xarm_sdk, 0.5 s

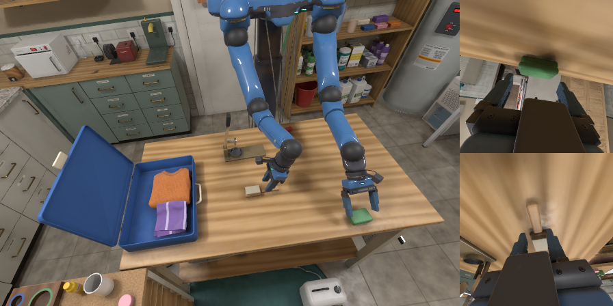R 681 -190 50, 0 -34 -94, 100 0 0, 41. L 859 128 56, 73 4 -68, -5 100 0, 92. Base. Camera 1158 -345 837, -66 2 -75, 12 99 -8
right.set_servo_cartesian([680.9, -189.7, 49.7, -179.8, 20.0, 90.2])
right.set_gripper_position(368)
left.set_servo_cartesian([859.2, 128.0, 56.0, 179.9, 47.1, -177.2])
left.set_gripper_position(830)
base.move(0.0, 0.0, 0.0)

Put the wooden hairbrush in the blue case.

right.set_servo_cartesian([683.0, -193.4, 23.4, -179.9, 20.0, 90.2])
left.set_servo_cartesian([860.9, 129.6, 28.1, 179.9, 47.1, -177.6])
base.move(0.0, 0.1, 0.0)
